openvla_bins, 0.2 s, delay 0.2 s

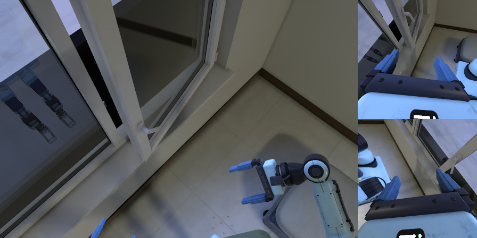R 189 204 858, -82 32 47, -36 -93 1, 94. L -186 343 834, 22 -47 86, 86 51 6, 94. Camera 2169, 0 -43 -90

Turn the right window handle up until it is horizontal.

119 122 140 130 131 134 146 128 128 128 128 128 128 255
